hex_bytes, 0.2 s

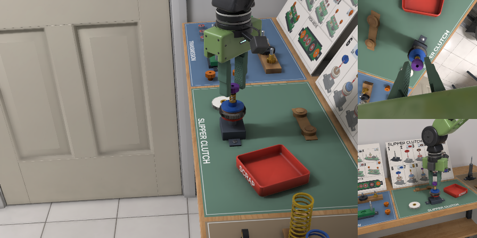R 83 435 791, 0 100 0, -74 0 -68, 33. Camera 534, -3 53 85, 100 6 0

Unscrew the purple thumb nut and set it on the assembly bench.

801800800806800BE0AFB
